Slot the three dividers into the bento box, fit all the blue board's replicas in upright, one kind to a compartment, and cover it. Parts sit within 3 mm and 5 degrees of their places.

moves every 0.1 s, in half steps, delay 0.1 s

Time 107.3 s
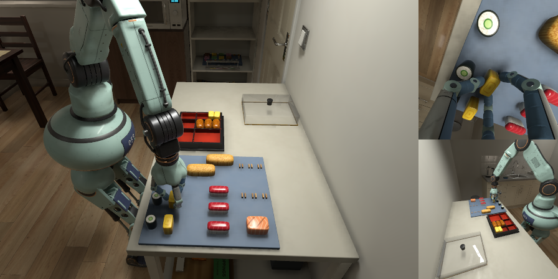C538 R473650374500600500600500496035t500484646i527515648m474515648e442520419

R500470500
R501460502
R502458506
R503464518
R507476533
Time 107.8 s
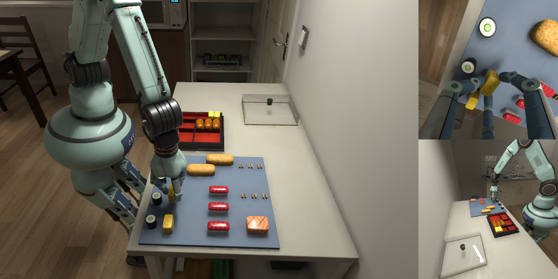C538 R473642375500600500600500496035t500484647i527516648m474515648e439516423

R509488547
R512496559
R514500575
R518500588
R520498602
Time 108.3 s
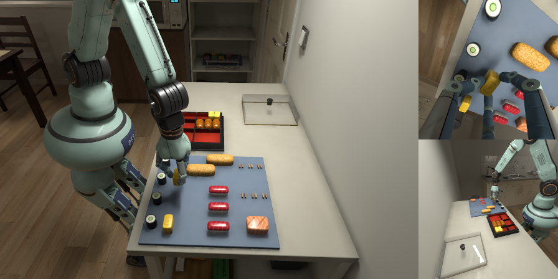C538 R476639389500600500600500497035t500484647i527516648m474515648e438511432

R521500608
R521500608
R521500608
R520500611
R520500613
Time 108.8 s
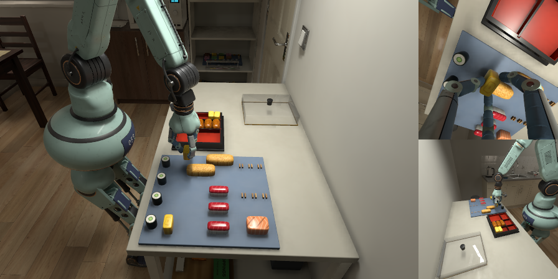C538 R482639418500600499600500496035t500484647i527516648m474515648e438506445

R522500610
R523500608
R524500610
R522500612
R522500612
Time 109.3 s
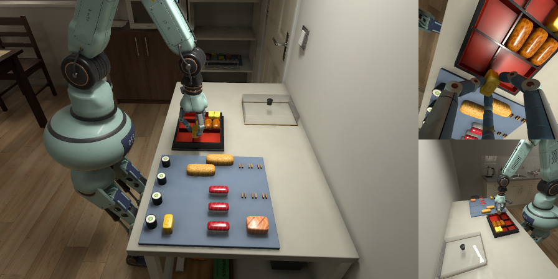C538 R488639448500600499600500496035t500484647i527516648m474515648e439505457

R523500608
R520500598
R517500587
R514500569
R513502557500498500500
